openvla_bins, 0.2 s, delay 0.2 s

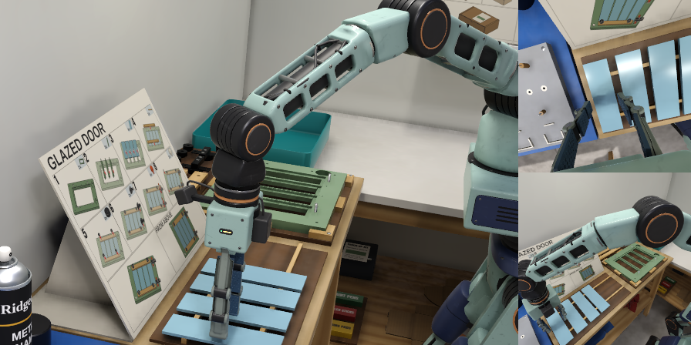R -49 206 1247, -9 93 35, 21 -33 92, 59. Base. Camera 1534, 9 -93 -35

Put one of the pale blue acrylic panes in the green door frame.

128 131 129 128 128 128 109 128 128 128
